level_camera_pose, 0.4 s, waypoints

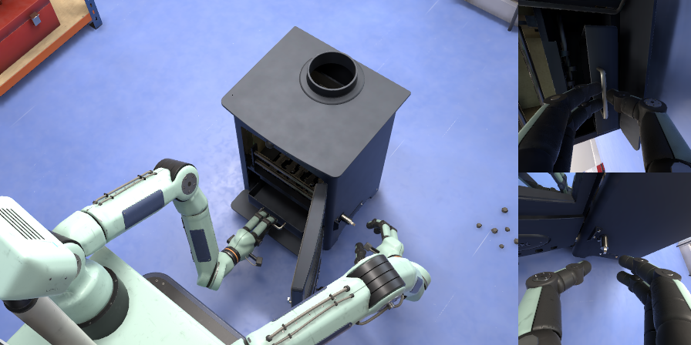R 227 1775 778, -26 65 72, 62 -45 64, 45, tips 0 -34 177, 15 33 178, -15 33 178. L -69 1889 890, 59 34 74, -21 94 -26, 3, tips 0 13 176, 15 -12 177, -15 -12 177. Camera 2017, -4 87 49, 100 5 0
R557944444474565572562455564045t500500500i500500500m500500500 L483972472559534574479594474003t500500500i500500500m500500500

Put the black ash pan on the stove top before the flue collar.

R561938434480556580556439557045 L480974468559533574479594474000t500498499i500501500m500501500
